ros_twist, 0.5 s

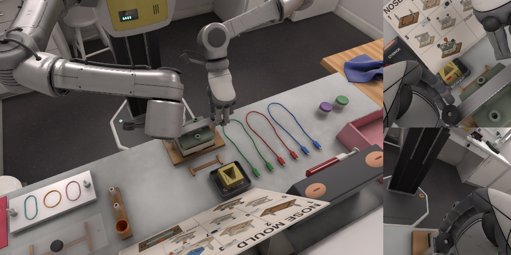R 592 -74 112, -2 0 -100, -85 52 2, 33, tips 15 26 134, 26 75 135, 7 76 135, -11 44 71. L 591 80 111, -1 -1 -100, -100 9 1, 33, tips 15 -26 134, 25 -76 135, 7 -75 135, -11 -44 71. Base. Camera 1002 -200 716, -53 26 -81, 42 91 1

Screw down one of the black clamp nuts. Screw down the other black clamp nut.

right_twist: {linear: {x: -0.002, y: 0.000, z: 0.001}, angular: {x: -0.01, y: 0.02, z: 0.98}}
right_gripper: {position: 0.023}
right_thumb: {thumb_x: 0.001, thumb_y: 0.003, thumb_z: 0.000}
right_index: {index_x: 0.000, index_y: -0.012, index_z: 0.000}
right_middle: {middle_x: 0.000, middle_y: -0.015, middle_z: 0.000}
right_ring: {ring_x: 0.000, ring_y: 0.000, ring_z: 0.000}
left_twist: {linear: {x: 0.001, y: -0.001, z: 0.001}, angular: {x: 0.00, y: -0.01, z: 0.99}}
left_gripper: {position: 0.021}
left_thumb: {thumb_x: 0.001, thumb_y: -0.004, thumb_z: 0.000}
left_index: {index_x: 0.000, index_y: 0.019, index_z: 0.000}
left_middle: {middle_x: 0.000, middle_y: 0.019, middle_z: 0.000}
left_ring: {ring_x: 0.000, ring_y: 0.000, ring_z: 0.000}
cmd_vel: {linear: {x: 0.000, y: 0.000}, angular: {z: 0.000}}
